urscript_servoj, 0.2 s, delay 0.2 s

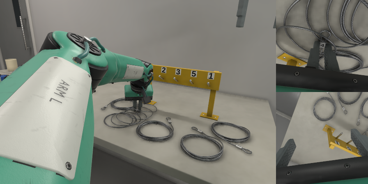R joints 138 22 -125 61 -46 102 -151, 656 -224 364, 0 0 -100, 0 100 0, 110. L joints 101 5 -123 42 -72 56 -145, 881 93 15, 42 -2 -91, 2 100 -1, 10. Torso joints 452. Camera 171 196 333, 94 -14 -32, -14 -99 2
servoj([2.4124, 0.3860, -2.1814, 1.0592, -0.8086, 1.7758, -2.6305]) # right
rq_move(0) # right
servoj([1.7566, 0.0811, -2.1512, 0.7249, -1.2579, 0.9740, -2.5385]) # left
rq_move(231) # left
set_torso([0.452])

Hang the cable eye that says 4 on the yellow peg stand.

servoj([1.7462, 0.0538, -2.1480, 0.6682, -1.2434, 0.9897, -2.4220]) # left
rq_move(254) # left
